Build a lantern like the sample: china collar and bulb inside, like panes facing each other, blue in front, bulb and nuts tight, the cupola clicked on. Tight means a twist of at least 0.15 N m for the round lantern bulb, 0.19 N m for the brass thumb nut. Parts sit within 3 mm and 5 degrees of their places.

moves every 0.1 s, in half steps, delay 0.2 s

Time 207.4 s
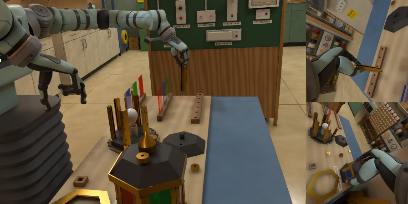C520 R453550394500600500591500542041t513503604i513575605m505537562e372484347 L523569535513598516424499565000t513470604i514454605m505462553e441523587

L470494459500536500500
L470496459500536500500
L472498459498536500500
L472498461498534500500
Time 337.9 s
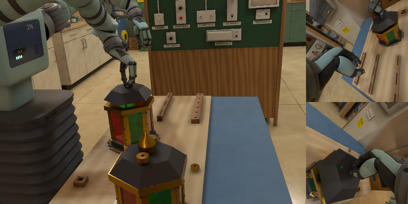C520 R475567479493599487571495429008t513527604i518547605m503548605e443487439 L485550555500600500435500576016t513475604i518446605m503446605e417494622

R498496498500498500500
R498496498498496500500
R498498498498494500500
R496498499498494500500
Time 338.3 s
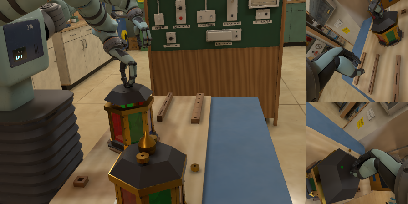C520 R475567479493599487572495430008t513527604i518547605m503548605e443487439 L485550555500600500435500576016t513475604i518446605m503446605e417494622

R496498499498494500500
R498498498498496500500
R498498498
R498498498500498500500
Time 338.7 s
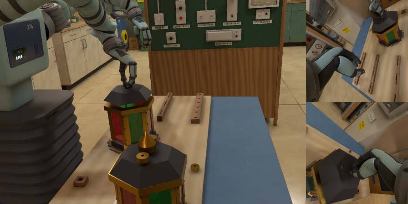C520 R475567479493599485575495434008t513527604i518547605m503548605e442487439 L485550555500600500435500576016t513475604i518446605m503446605e417494622

hold
R498496498
hold
R498496498500502500500
hold
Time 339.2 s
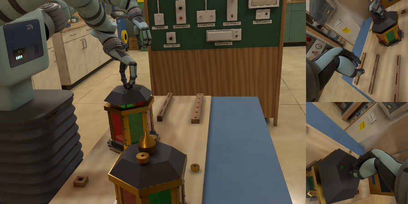C520 R475567479493599484575495434008t513527604i518547605m503548605e442487439 L485550555500600500435500576016t513475604i518446605m503446605e417494622

R498500498
R498504498
R498506498
R498506498
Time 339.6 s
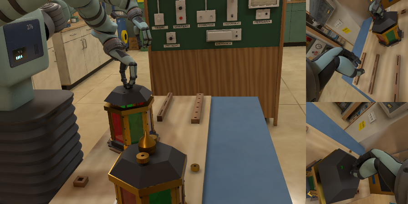C520 R475568479493598484575495434008t513527604i518547605m503548605e442487440 L485550555500600500435500576016t513475604i518446605m503446605e417494622

R498506498
R498506498
R498506498
R496506499
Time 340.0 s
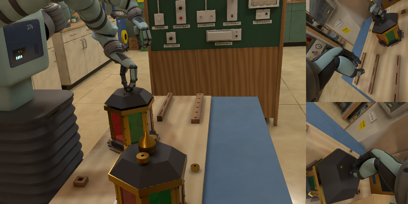C520 R475570479493598484575495434008t513527604i518547605m503548605e443489440 L485550555500600500435500576016t513475604i518446605m503446605e417494622

Rt502516495i499486494m501496499
hold
R498498498
R498498498
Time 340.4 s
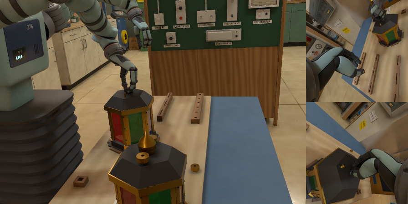C520 R475572479493599484575494434008t513527604i519546605m503549606e443490440 L485550555500600500435500576016t513475604i518446605m503446605e417494622

hold
Lt500504501i499495502m501503498
Rt503516495m500495498 Lt500514502i498483502m501512488
Lt500526501i496473500m501515474
Lt500530498i496472497m501513465
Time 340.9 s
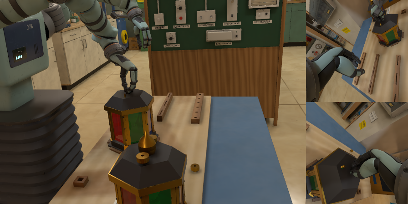C520 R475572479493598484575494434007t512528604i520545605m503549606e443490440 L485550555500600500435500576019t512477605i518443607m504449604e417494622

Lt501522496i497481496m501505474
Lt500512497m501502487
Rt504516494 Lm501501495
Lm500500496
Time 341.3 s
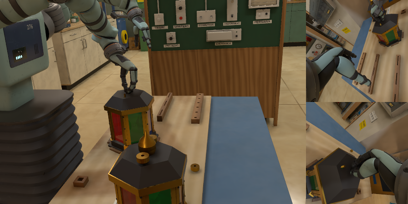C520 R475572479493598484575494434007t512528604i520545605m503549606e443490440 L485550555500600500435500576056t513507604i513413605m505464568e417494622

hold
Lm500499498
hold
Rt503510497i498493497m501496499 L496498489t500491501i499505500
Rt500502500i499499500m500499500 L494498467502498498500t500486501i499510500
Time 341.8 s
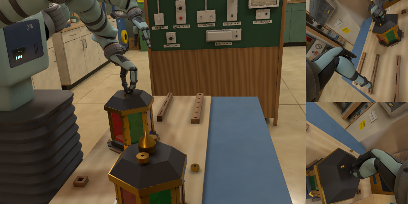C520 R475572479493598484575495434007t513528604i520545605m503549606e443490440 L485550555500600500435500576059t512511603i513414605m505464563e417494622

R498490498t500499500i500501500m500501500 L490502443502496498500t500485501i500510500
R497470496t500499500i500501500m500502500 L487504417504494497500t500488500i500507499
R496450487502498500500t500498499i501502499m500502499 L484506399503492495500t500495500i500508499
R491440459502490500500t500498500i501502500m500502500 L483506393503492495500t500494500i500504500
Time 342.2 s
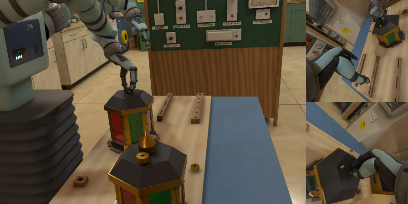C520 R475571479493598484575495434010t513526605i520546605m503550607e443489440 L484550549500600500434500575041t512498605i512425606m505463562e421494620

R484442434504482497500t500493500i500510500m500508499 L481508394503492495500i500505500
R481452416506478497500t500493500i499511500m500509499e465464394 L481510392503492495500e591496427
R481464406506476499500t500496500i499509500m500506499e457478384 L483510393503492495500t500499500i500503500e588494413
R481472402504476499500i498505500e446484382 L485512393503492495500t501494499i501507499m500500498
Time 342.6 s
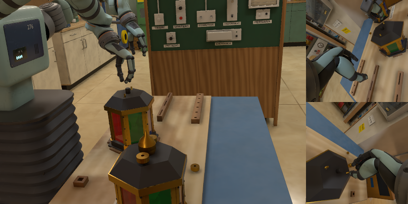C520 R474560471495599486579495439016t513523604i521550605m503554606e439480429 L481553527503600504429499571030t512490605i512431605m505463562e440494610

R479478402504476499500 L483512395501492496500t500501500i500501500m499500500
R479482402506474501500i498501500 L482512398501492496500t501500500m500500501
R479484402506474501500 L484516397503492495500t500501500i500497500m500500501
R478486400506476501500 L483516395503492495500
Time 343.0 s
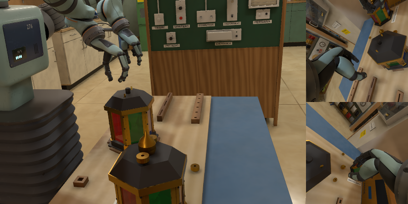C520 R470554450499599490589496455028t513519604i519559605m503559605e427476403 L478556504505600507425500567024t513487604i513437605m505463561e458493589

R480488400506476501500 L484518397504492497500i500499500
R481488402506474501500 L484520399504492497500
R481490404506474501500 L485522401503492495500
R482492408504476501500 L484524401503492495500
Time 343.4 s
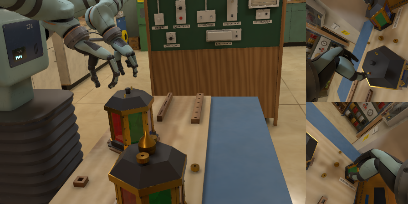C520 R466551429500600495596498474028t513519604i518559605m503559605e404480379 L475560481507599510421499562026t513488604i513434605m505463563e467493561

R484492422504480499500 L485528403502494498500
R488494443504484499500 L487532405502494498500
R492494465502490502500 L488538409501492496500
R496496487 L489546413501492496500
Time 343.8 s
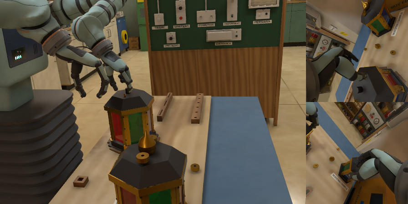C520 R462550409501600499600499492028t513519604i518559605m503559605e380487369 L472566458509599514418499557027t513488604i513433605m505463562e466497535

L491554424502494498500
L493562448
R499496504 L495562472500498498500
L498554490
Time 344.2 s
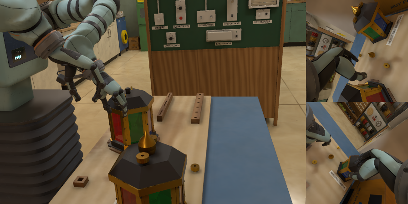C520 R461550403500600500600500496028t513519604i518559605m503559605e376489368 L470577438510598518415499552027t513488604i513433605m505463562e459507513

L500548502
L501548504e498544500
L501546504e499556504
L498546502e495562507
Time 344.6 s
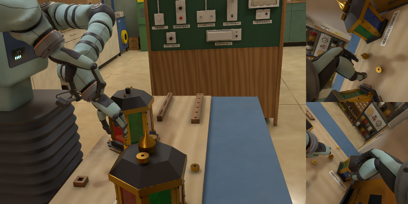C520 R461550404500600500600500496028t513519604i518559605m503559605e376489368 L469590434511598518414500552027t513488604i513433605m505463562e455517507

L498544502e493560505
L499546504e491560506
L498544502e487558506
L498538502e485552505
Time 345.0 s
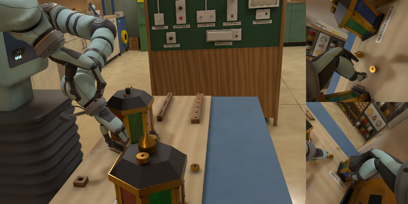C520 R461550404500600500600500496028t513519604i518559605m503559605e376489368 L469600434510598518414500552027t513488604i513433605m505463562e454529508

L499530504e487542504
L498514502
L498502502
hold
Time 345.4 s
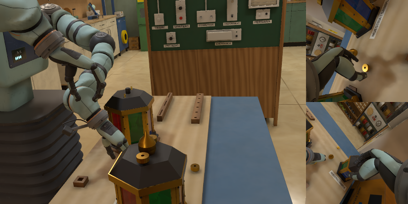C520 R461550404500600500600500496028t513519604i518559605m503559605e376489368 L469609434510598518414500552027t513488604i513433605m505463562e452540509

hold
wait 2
R499496506 L499496504
R497496507
L497496505
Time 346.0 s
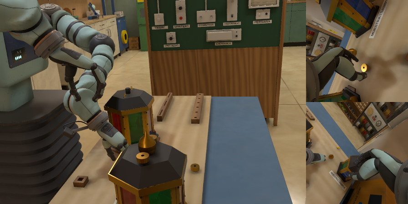C520 R461550404500600500600500496028t513519604i518559605m503559605e376489368 L469610434511598518414500552027t513488604i513433605m505463562e451541509

hold
L498496502
hold
L500502502
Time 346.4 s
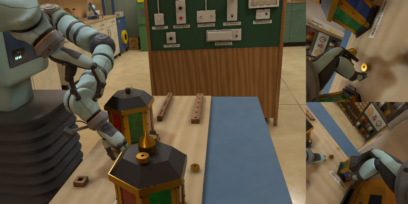C520 R461550404500600500600500496028t513519604i518559605m503559605e376489368 L469610435511598518414500552027t513488604i513433605m505463562e452541510

R499498504 L500514502
L501522504
L501522504
R498496502 L498516502
hold
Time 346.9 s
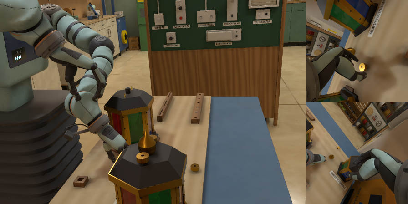C520 R461550404500600500600500496028t513519604i518559605m503559605e376489368 L470613435511598518414500552027t513488604i513433605m505463562e451543509

L498498502
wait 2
Lt500495500i500505500
hold
Lt500495500i500505500
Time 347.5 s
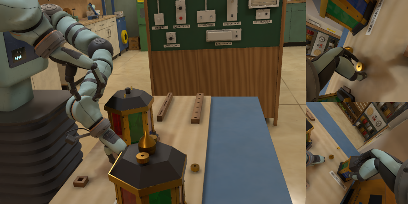C520 R461550404500600500600500496028t513519604i518559605m503559605e376489368 L470616435511598518414500552027t513488604i513433605m505463562e450544509

Lt500496500i500505500
Lt500497500i500505500
Lt500497500i500505500
Lt500497500i500505500
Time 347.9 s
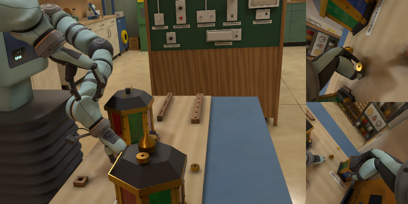C520 R461550404500600500600500496028t513519604i518559605m503559605e376489368 L470616435511598518414500552018t513482604i513439605m505464562e450544509

Lt500496500i500505500
Li500505500
Lt500499500i500503499
Lt500495499i501507498m500500498
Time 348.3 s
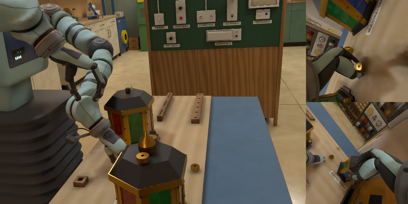C520 R461550404500600500600500496028t513519604i518559605m503559605e376489368 L470616435511598518414500552013t513479604i513444606m505464562e450544509

Lt500492498i501508497m500500497
hold
Lt500491498i501508498m500500497
hold
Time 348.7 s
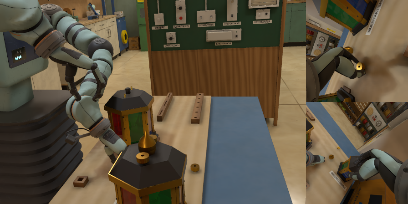C520 R461550404500600500600500496028t513519604i518559605m503559605e376489368 L470616435511598518414500552012t513479604i513446605m505463561e450544509

Lm500500497
hold
L498486502
L498468502m500500498
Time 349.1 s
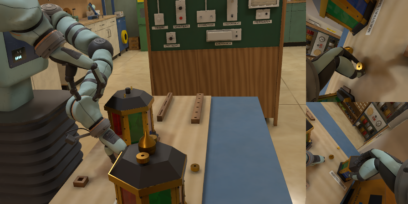C520 R461550404500600500600500496028t513519604i518559605m503559605e376489368 L470616435511598518414500552011t513478604i513446605m505463558e450544509

L498450502
L498436502
L500424510m500500498e524458512
L500416524e533450525
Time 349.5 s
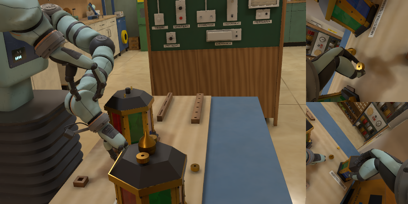C520 R461550404500600500600500496028t513519604i518559605m503559605e376489368 L470610435511598518414500552011t513478604i513446605m505463555e452541510

L503412538e537448536
L503414552t501492498m500499499e539448546
L503416560
L506420566
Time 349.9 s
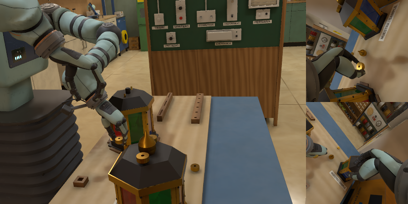C520 R461550404500600501600500496028t513519604i518559605m503559605e376489368 L470593439511598517415501552011t513478604i513446605m505463553e459531516

L506424570
L505426572
L503434577
L506442578
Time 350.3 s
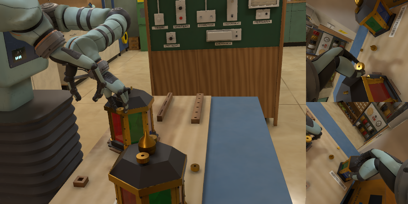C520 R461550404500600500600500496028t513519604i518559605m503559605e376489368 L471576453511598517415501552012t513478604i513446605m505462553e467520529

L505470562
L502504534
L500520514
hold
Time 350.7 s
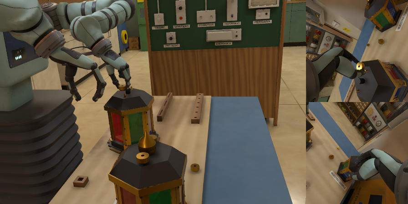C520 R461550404500600500600500496028t513519604i518559605m503559605e376489368 L472565468511598517415501552012t513478604i513446605m505462553e470512544

hold
L496498503
hold
hold
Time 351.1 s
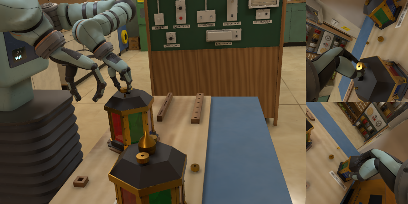C520 R461550404500600501600500496028t513519604i518559605m503559605e376489368 L473568469511598518414500552012t513478604i513446605m505462553e470513545

L498498502
L500502502
L498504502
L498504502
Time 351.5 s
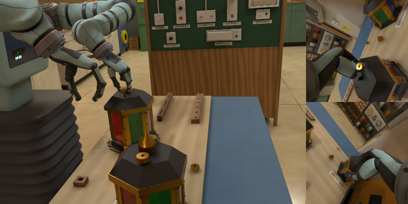C520 R461550404500600500600500496028t513519604i518559605m503559605e376489368 L473568469511598518414500552012t513478604i513446605m505462553e470513545

L498506502
L498506502
L498504502
L496504503
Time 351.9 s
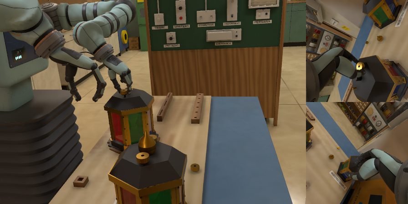C520 R461550404500600500600500496028t513519604i518559605m503559605e376489368 L473570469511598518414500552012t513478604i513446605m505462553e470515545

hold
hold
Lt500494499i501507498
Lt500498500i500502500
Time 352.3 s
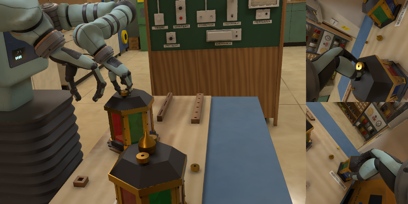C520 R461550404500600500600500496028t513519604i518559605m503559605e376489368 L473571469511598518414500552012t513478604i512445606m505462553e470515545

Lt500501500i500499500
Lt500501500i500499500
Lt500502500i500499500
L498498502t500503500i500498500
Lt500504500i500497500
Lt500502500i500497500
Li500497500m500501504
Lm500502506
Lm500501507
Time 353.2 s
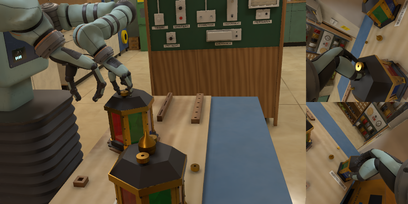C520 R461550404500600500600500496028t513519604i518559605m503559605e376489368 L473571469511598518414500552018t512482604i512441606m505462553e470515545

L498496502494500503500m500500505
L499496504491500506500m500499504
L499498504489502506500m500500502
L501498504487500506500m500500501
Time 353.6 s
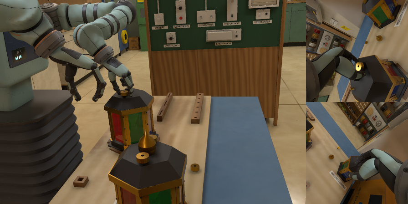C520 R461550404500600500600500496028t513519604i518559605m503559605e376489368 L473571469510598516414500552018t512482604i512439606m505464560e470516545

L499498504487500508500
L499496504487500508500
L499498504487500506500
L498498502489500506500
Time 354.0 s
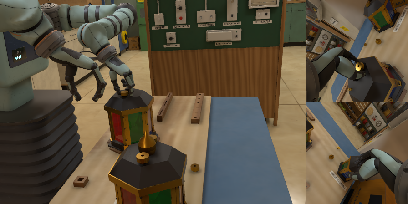C520 R461550404500600500600500496028t513519604i518559605m503559605e376489368 L473571469504600507415500552018t512482604i512439606m505464562e470519550

L499498504
L499496504498500500500
hold
hold
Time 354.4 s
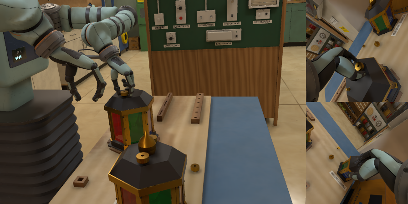C520 R461550404500600500600500496028t513519604i518559605m503559605e376489368 L473571469500600500415500552018t512482604i512439606m505464562e470521554

hold
Lt500498500i500504499
Lt500496500i500506499
Lt500496500i500506500
Lt500496500
Lt500497500i500499500
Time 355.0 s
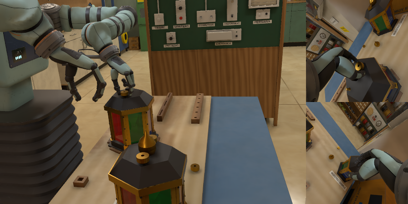C520 R461550404500600500600500496028t513519604i518559605m503559605e376489368 L473571469500600500415500552015t513480604i512442605m505464562e470521555

Lt501500500i500502500
Lt501496499i501507498m500500499
Lt500497499i501507499m500500498
Lm500500497
Li501505499
Lm500500498
hold
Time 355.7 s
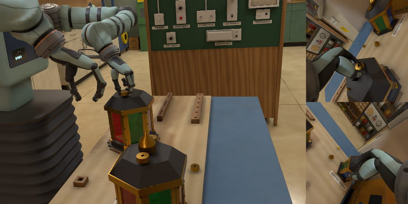C520 R461550404500600500600500496028t513519604i518559605m503559605e376489368 L473571469500600500415500552011t512478604i513444605m506464560e470521555

hold
hold
hold
hold
Lt501496500m500499499
hold
hold
Lt501496499m500500499
Li500506499
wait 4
L496498501
hold
L496498503t501495499m500500499
Li501507498
Lt501494499i501508498m500500499
Lt501493499i501507499m500500501
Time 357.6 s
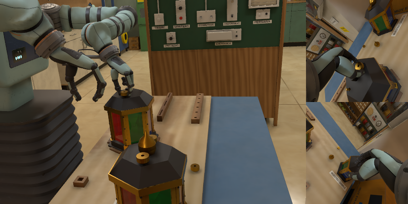C520 R461550404500600500600500496028t513519604i518559605m503559605e376489368 L472571469500600500415500552011t512477604i512444606m506463556e470521554

Lt500501500i500498500m500500502
Lt500505500i500495500m500500503
hold
Lm500500502
Lm500500502
hold
